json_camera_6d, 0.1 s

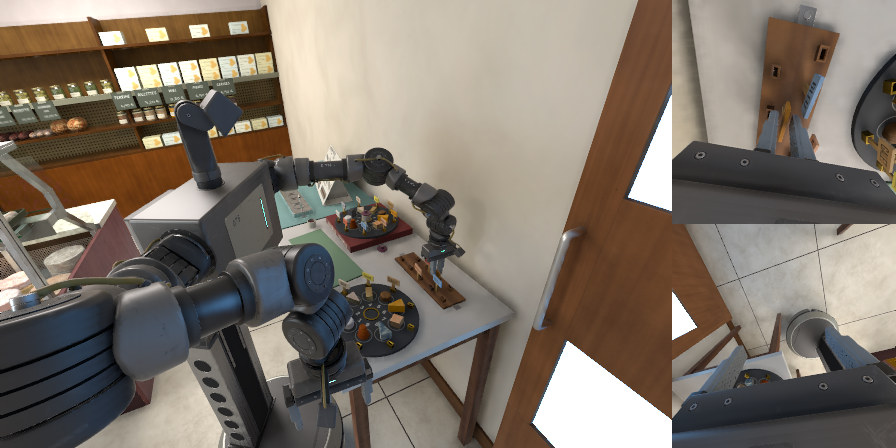R -5 310 518, 10 86 50, -95 23 -21, 110. L 368 174 1120, 9 86 50, -94 24 -24, 17. Base. Camera 1667, -9 -86 -50
{"right": {"position": [-0.005, 0.310, 0.518], "rotation": [0.300, 0.452, -0.840, -0.949, 0.231, -0.215], "gripper": 0.110}, "left": {"position": [0.368, 0.174, 1.120], "rotation": [0.322, 0.453, -0.831, -0.943, 0.235, -0.237], "gripper": 0.017}, "base": [0.000, 0.000, 0.000]}

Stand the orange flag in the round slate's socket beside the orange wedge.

{"right": {"position": [-0.005, 0.311, 0.518], "rotation": [0.302, 0.454, -0.838, -0.948, 0.232, -0.216], "gripper": 0.110}, "left": {"position": [0.368, 0.174, 1.119], "rotation": [0.322, 0.452, -0.832, -0.942, 0.236, -0.236], "gripper": 0.010}, "base": [0.000, 0.000, 0.000]}
